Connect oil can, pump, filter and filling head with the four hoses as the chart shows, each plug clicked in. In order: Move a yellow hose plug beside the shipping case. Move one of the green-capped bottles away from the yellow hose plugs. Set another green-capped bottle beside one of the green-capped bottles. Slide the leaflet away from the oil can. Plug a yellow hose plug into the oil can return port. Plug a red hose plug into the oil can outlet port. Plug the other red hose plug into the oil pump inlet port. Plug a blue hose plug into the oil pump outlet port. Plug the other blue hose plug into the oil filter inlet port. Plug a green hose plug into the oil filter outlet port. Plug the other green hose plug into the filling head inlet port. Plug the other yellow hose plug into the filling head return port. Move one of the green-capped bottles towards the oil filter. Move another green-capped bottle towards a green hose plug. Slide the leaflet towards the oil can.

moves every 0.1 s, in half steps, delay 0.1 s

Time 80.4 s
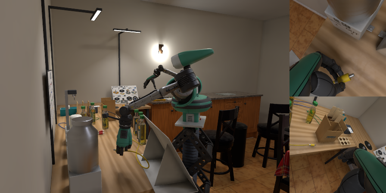C509 R516547722500600500409499541096t515488623i521606624m504606625r487607622l472604602e617532718 L473607486487581557494442581011t515467625i523441625m506441625r490457556l478458551e555514475

L528528427514466500500
L522536427514466500500t502485495i499511496m500503499
L519542430516466501500
L514544439513470501500
L510540449510476501500t503484495m499504498
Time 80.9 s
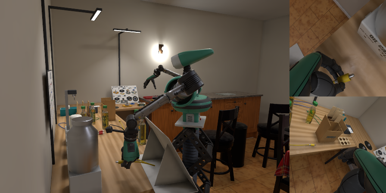C509 R516547722499600500409499541096t515488623i521606624m504606625r487607622l472604602e617532718 L479616468469573561472432567011t515467625i524441625m507441625r490457556l478458551e556518474

L506524470504486501500t503482495i497512496m499506498
L503508489501494501500t503484495i497511496m499505498
hold
Lt504485495m500504498
hold
